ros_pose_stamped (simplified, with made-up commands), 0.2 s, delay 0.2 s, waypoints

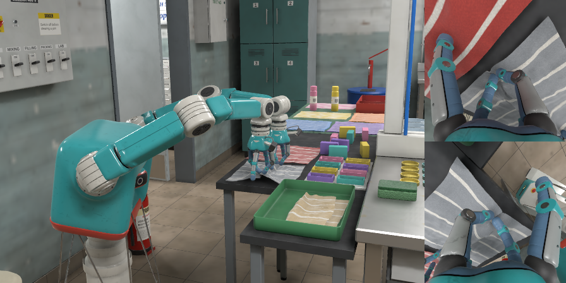R 554 -22 44, -1 0 -100, -93 36 1, 0, tips 0 -12 121, 79 0 120, 0 2 120, -79 0 120. L 630 175 17, -1 0 -100, 93 -37 -1, 0, tips 0 11 124, 81 0 119, 0 -2 126, -83 0 118. Base. Camera 477 -1492 509, -5 97 -24, 100 5 -3
right_pose: {position: {x: 0.5539, y: -0.0220, z: 0.0443}, orientation: {x: 0.566, y: -0.824, z: -0.002, w: 0.002}}
right_gripper: {position: 0.0002}
right_thumb: {thumb_x: 0.0000, thumb_y: -0.0117, thumb_z: 0.1212}
right_index: {index_x: 0.0789, index_y: 0.0000, index_z: 0.1200}
right_middle: {middle_x: 0.0000, middle_y: 0.0019, middle_z: 0.1195}
right_ring: {ring_x: -0.0787, ring_y: 0.0000, ring_z: 0.1200}
left_pose: {position: {x: 0.6300, y: 0.1754, z: 0.0171}, orientation: {x: -0.827, y: -0.563, z: 0.003, w: 0.004}}
left_gripper: {position: 0.0000}
left_thumb: {thumb_x: 0.0000, thumb_y: 0.0108, thumb_z: 0.1245}
left_index: {index_x: 0.0812, index_y: 0.0000, index_z: 0.1193}
left_middle: {middle_x: 0.0000, middle_y: -0.0020, middle_z: 0.1263}
left_ring: {ring_x: -0.0834, ring_y: 0.0000, ring_z: 0.1182}
base: {forward: 0.0000, left: 0.0000, turn_left: 0.000}

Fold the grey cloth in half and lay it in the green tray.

right_pose: {position: {x: 0.5545, y: -0.0224, z: 0.0436}, orientation: {x: 0.567, y: -0.823, z: -0.001, w: 0.002}}
right_gripper: {position: 0.0004}
right_thumb: {thumb_x: 0.0000, thumb_y: -0.0098, thumb_z: 0.1202}
right_index: {index_x: 0.0790, index_y: 0.0000, index_z: 0.1200}
right_middle: {middle_x: 0.0000, middle_y: 0.0009, middle_z: 0.1192}
right_ring: {ring_x: -0.0794, ring_y: 0.0000, ring_z: 0.1201}
left_pose: {position: {x: 0.6304, y: 0.1747, z: 0.0135}, orientation: {x: -0.826, y: -0.563, z: 0.002, w: 0.002}}
left_gripper: {position: 0.0001}
left_thumb: {thumb_x: 0.0000, thumb_y: 0.0016, thumb_z: 0.1198}
left_index: {index_x: 0.0800, index_y: 0.0000, index_z: 0.1196}
left_middle: {middle_x: 0.0000, middle_y: 0.0104, middle_z: 0.1202}
left_ring: {ring_x: -0.0817, ring_y: 0.0000, ring_z: 0.1193}
base: {forward: -0.0001, left: 0.0000, turn_left: -0.001}
